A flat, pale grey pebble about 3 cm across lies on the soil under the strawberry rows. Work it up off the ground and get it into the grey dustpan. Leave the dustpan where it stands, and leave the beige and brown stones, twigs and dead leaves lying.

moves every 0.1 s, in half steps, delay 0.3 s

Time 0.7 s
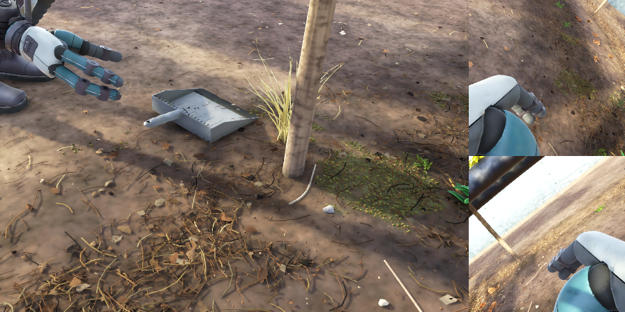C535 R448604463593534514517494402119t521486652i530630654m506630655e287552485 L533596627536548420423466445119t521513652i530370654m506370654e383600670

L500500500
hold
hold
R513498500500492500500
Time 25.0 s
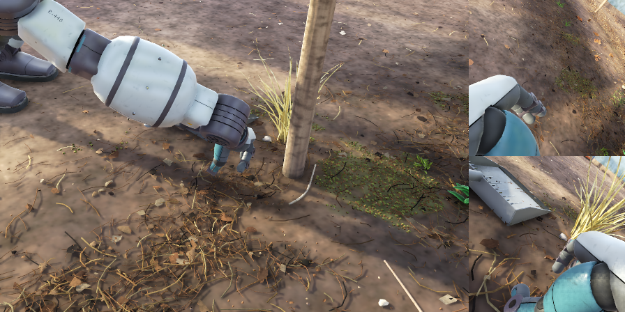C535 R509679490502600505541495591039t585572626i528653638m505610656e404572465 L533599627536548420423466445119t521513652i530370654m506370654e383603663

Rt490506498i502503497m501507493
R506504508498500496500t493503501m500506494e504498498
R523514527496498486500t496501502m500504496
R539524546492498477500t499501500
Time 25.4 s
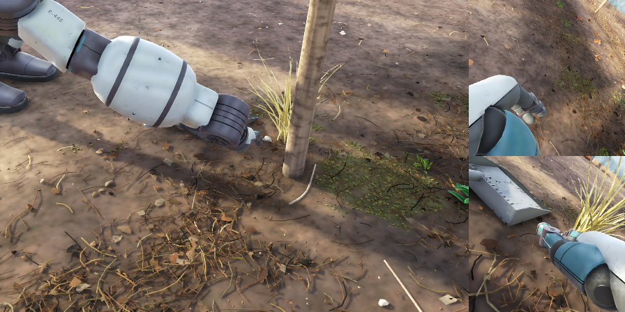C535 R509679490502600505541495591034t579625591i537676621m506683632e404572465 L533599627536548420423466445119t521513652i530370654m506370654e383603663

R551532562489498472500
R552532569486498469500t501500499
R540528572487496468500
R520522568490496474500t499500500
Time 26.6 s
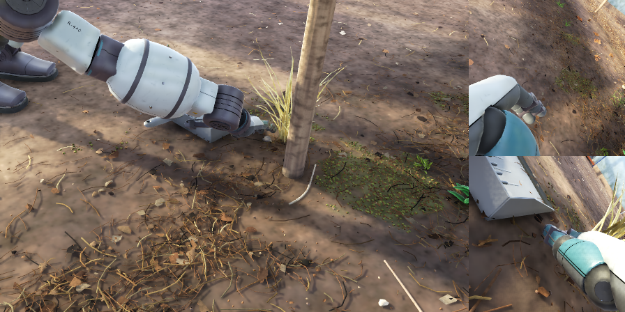C535 R524690518531595493536495593035t572628592i538677619m506689626e406582481 L533599627536548420424466445119t521513652i530370654m506370654e383603663

hold
hold
hold
R495502498501504513500
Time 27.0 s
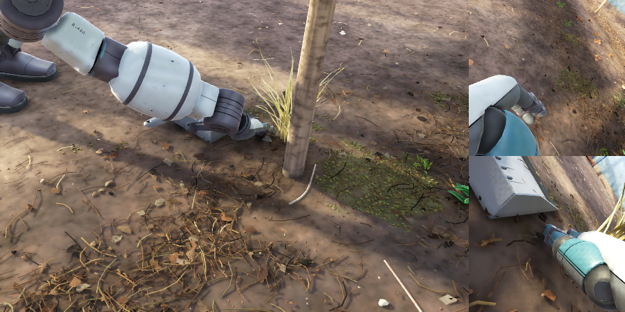C535 R524693518531595493536495593035t572628592i538678619m506689626e407583483 L533599627536548420424466445119t521513652i530370654m506370654e383603663

R490502493502506523500
R489502485500508520500
R485502478500510509500
R482502466499512503500
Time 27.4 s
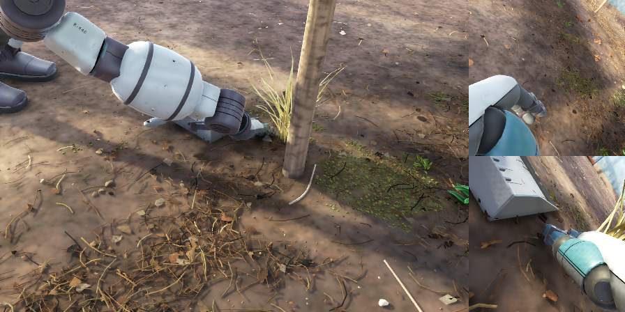C535 R523693518526596494538496592035t572628592i538678619m506689626e407583482 L533599627536548420424466445119t521513652i530370654m506370654e383603663

R480502456498514501500
R474502453498516501500i500498502
R470502450500520500500m500499502
R463504453500528500500i500497502
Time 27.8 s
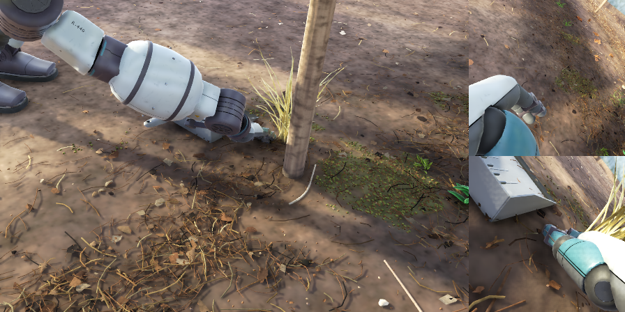C535 R520693512520598492546498589036t572628592i538679618m506690625e406581479 L533599627536548420424466445119t521513652i530370654m506370654e383603663

R456504458498534501500i500498502m500498502e442490461
R449504466498536501500i500498502m501500500
R447504467498536501500i500497503m500499501
R444504471498536501500i500497504m500498502
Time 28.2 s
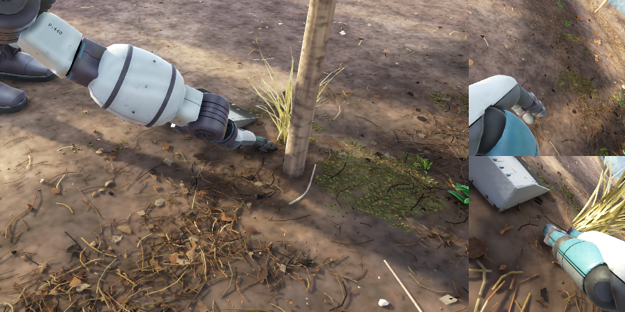C535 R512693503517598489561498579036t572628592i538678618m506691625e396580472 L533598627536548420423466445119t521513652i530370654m506370654e383603663

R444502475498538501500i500498503m500498502
R444504480498538501500m500498502
R441504483497538499500i499497503m500498502
R440504486497536499500
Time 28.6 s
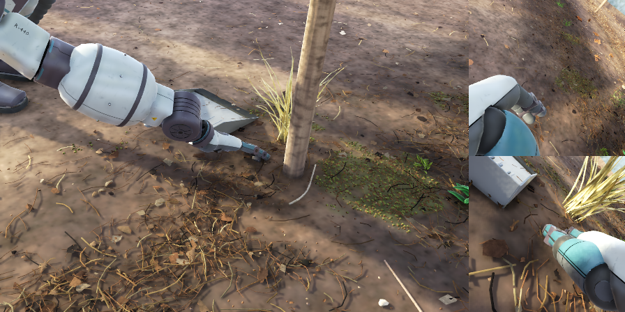C535 R503693498514598486577498564036t572628592i538678619m506690625e385580468 L533599627536548420423466445119t521513652i530370654m506370654e383603663

R438504489498536501500
R440502490496538502500i500498503
R439502493496536502500i500498503
R449504490496526502500i500498502
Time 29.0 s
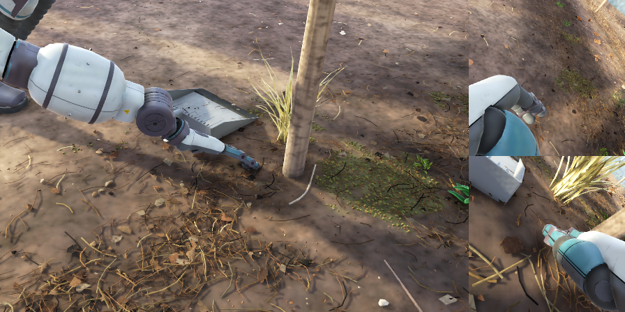C535 R490693494510598483592497540034t572628592i537676620m506689626e362588479 L533598627536548420423466445119t521513652i530370654m506370654e383603663

R464502488i500499502
R487494495496504502500i500499501
R503484503
R521464503503498507500i499494506m501500500
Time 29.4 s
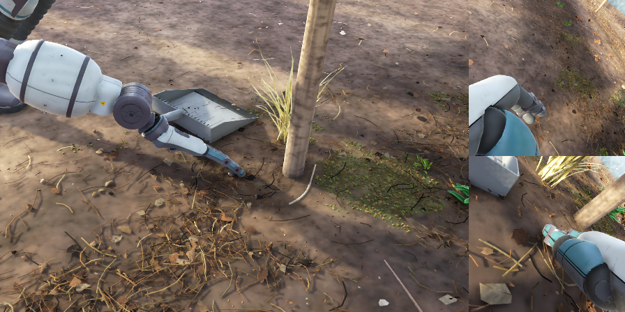C535 R481693492507598481597497523035t572628592i538677620m506689626e349592491 L533599627536548420423466445119t521513652i530370654m506370654e383603663

R531446496510492513500i499498501m500501499
R549430482517490517500i500506493
R559430475520488519500
R563444471519490518500i501507491
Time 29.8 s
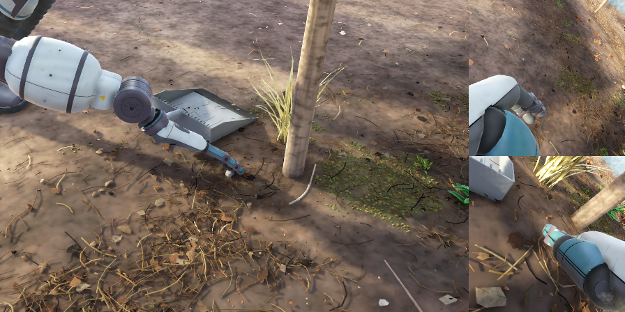C535 R483687492503599483597501524030t572628592i536669629m507689627e351591487 L533599627536548420423466445119t521513652i530370654m506370654e383603663

R556464474517492517500
R534482484511496510500i500499500
hold
Ri501504494
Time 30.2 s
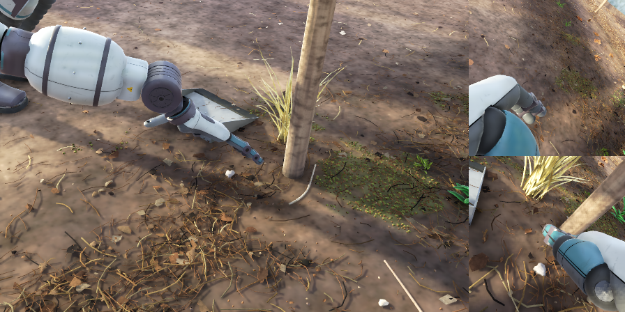C535 R494676488493600495594509532033t572628592i537674624m506689626e367584472 L533599627536548420424466445119t521513652i530370654m506370654e383603663

hold
hold
Rt504498501i499502497m500499501
Rt523478514i495492508m499478517
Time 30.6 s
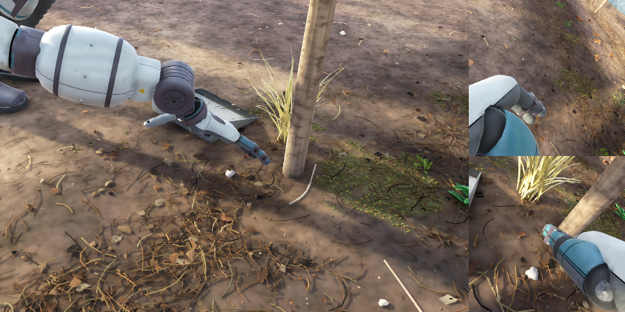C535 R496675487491600497594510532033t572628592i537673625m506689626e370583471 L533599627536548420424466445119t521513652i530370654m506370654e383603663

Rt526443536i489475520m499414527
Rt500409554i488469521m501377488
Rt447393548i490469517m503399451
Rt431415526i495479510m502454448
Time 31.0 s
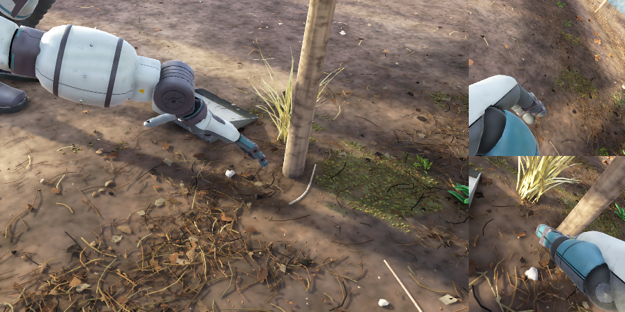C535 R496675487491600497594510532033t593605607i531662635m505655649e370583471 L533599627536548420424466445119t521513652i530370654m506370654e383603663

Rt448455506m501490475
Rt478477496m501497491
Rt488490497m500500494
hold
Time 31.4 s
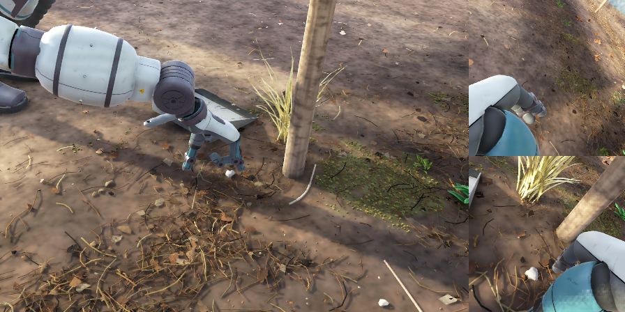C535 R496675487491600497594509532072t540501656i522631652m508555601e370583471 L533599627536548420424466445119t521513652i530370654m506370654e383603663

hold
Rm500500499
hold
hold
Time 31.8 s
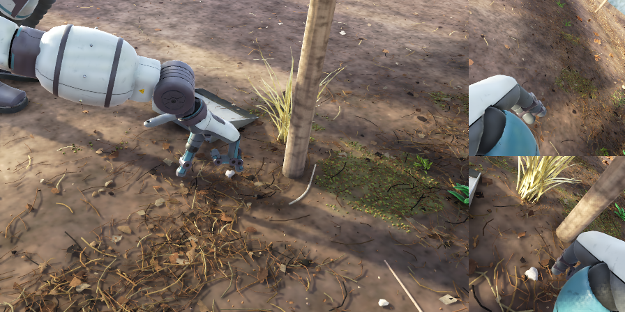C535 R496675487491600497594509532085t522486652i522630653m508554593e370583471 L533599627536548420424466445119t521513652i530370654m506370654e383603663

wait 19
R504502505500508500500t500502501i500490502
R509506509500518500500t500506501i500487502
R512508512500524500500t500509501i500486501
R511508510500526500500t500511501i500489500
R511508510500526500500t500511501i500490500
R510508511498526501500i500490497
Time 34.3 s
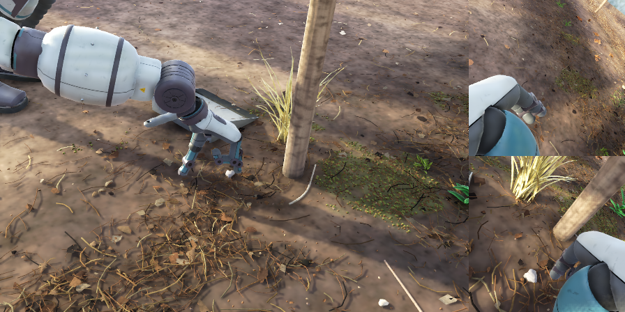C535 R497676488491600498596510525077t522489653i522618655m508554593e370584473 L533599627536548420424466445119t521513652i530370654m506370654e383603663

R510508508497526499500t499504499i500490492
R511506510497524499500t499506499i501490486
R511508510499524498500t500509499i503491484
R512508512500524500500t500508498i503491489
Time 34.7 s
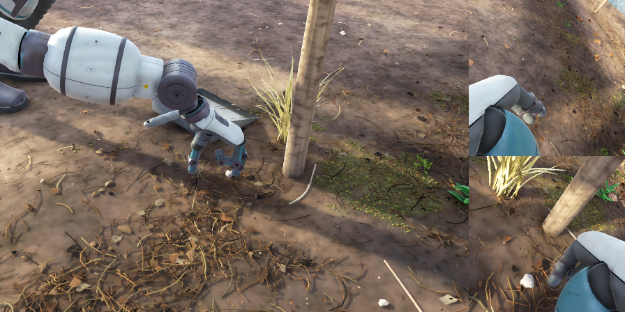C535 R499677490490600500599510505055t522502654i522601651m508554593e369591484 L533599627536548420424466445119t521513652i530370654m506370654e383603663

R510508511500526500500t500509493i501496495
R512506512498524501500t501510485i500497499
R511508510498524501500t502511482
R511508510497524499500t502510487i500499500
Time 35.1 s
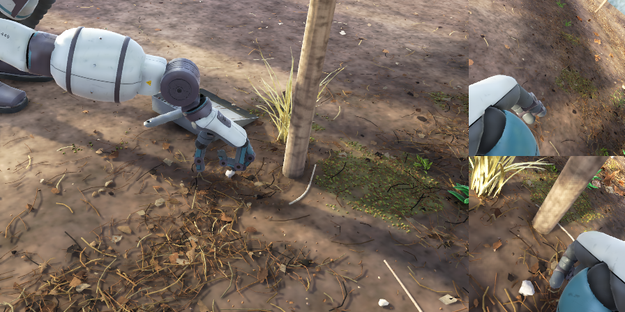C535 R502679493491600502599510488038t522513651i525590635m508554593e370595494 L533599627536548420424466445119t521513652i530370654m506370654e383603663

R511508510497526499500t500501502i501497499m500500499
R510506513498526501500t500497502i500500501m501500500
R512506512500524500500t500501497i500501500m501500500
R511508510499524498500t501503495m500500501
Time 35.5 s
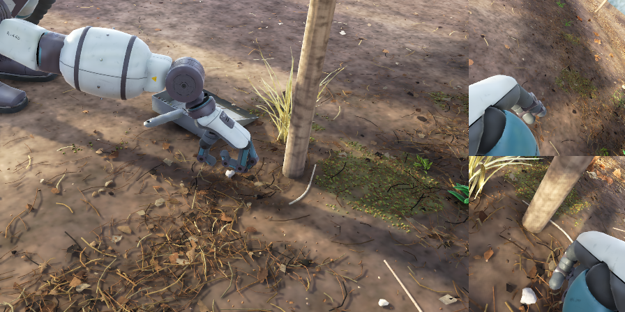C535 R504681495491600503595510471025t524525636i525588635m508554593e372599504 L533599627536548420424466445119t521513652i530370654m506370654e383603663

R511508510497524499500t501504497m499500500e515508537
R510508511498524501500t500502499e517504517
R507508506e512500503
R503512501500506500500e507500501
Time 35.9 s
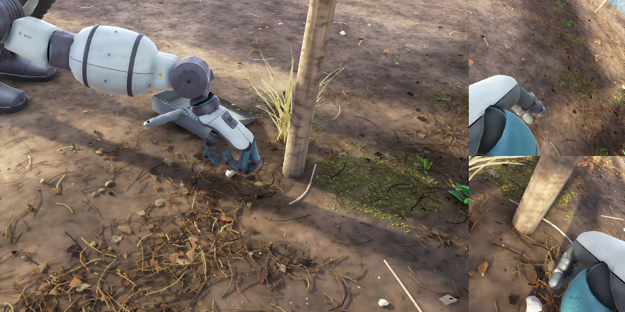C535 R506682496492600505590509457025t524526634i525589635m509554593e374601512 L533599627536548420424466445119t521513652i530370654m506370654e383603663

R500514500e503500501
R500514500
R500514500
R500514500
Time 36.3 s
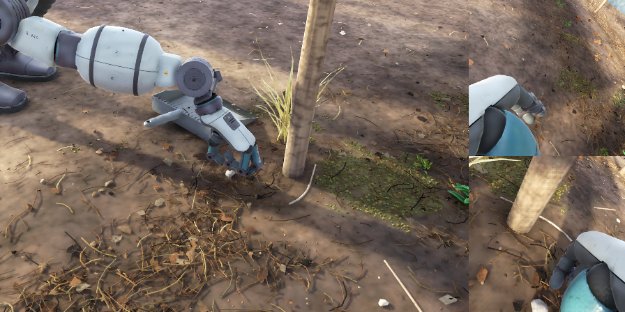C535 R507684498492600505585510449024t524528633i525589635m508554593e377601514 L533599627536548420424466445119t521513652i530370654m506370654e383603663

R500516500e504498494
R500516500e504496485
R500512500e502496486
R501510502
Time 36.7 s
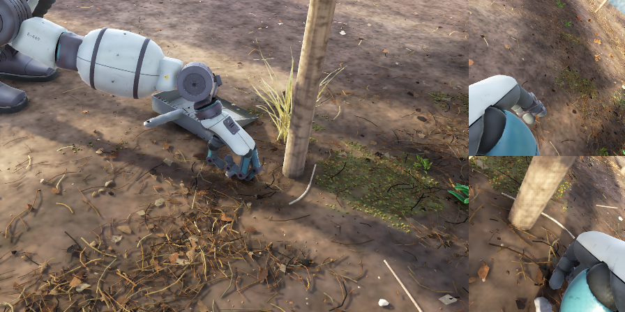C535 R507687498492600505585510449024t524528633i525589635m508554593e377601514 L533599627536548420424466445119t521513652i530370654m506370654e383603663

Ri500500501
hold
hold
hold
